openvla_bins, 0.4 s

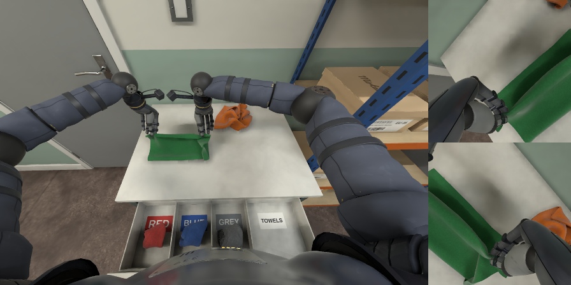R -53 -42 619, 7 91 40, -14 -39 91, 0, tips 16 38 125, 22 52 126, 6 51 126, -12 47 121, -28 49 109. L -264 -44 620, -5 92 40, -10 39 -91, 0, tips 13 -39 125, 21 -52 126, 5 -52 126, -13 -47 121, -27 -49 110. Base. Head -5 52. Camera 1354, 0 -62 -79

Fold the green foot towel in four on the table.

128 128 149 117 132 129 0 128 128 128 128 128 128 128 128 128 128 128 128 128 128 128 128 127 149 117 126 127 0 128 128 128 128 128 128 128 128 128 128 128 128 128 128 128 128 128 128 128 128
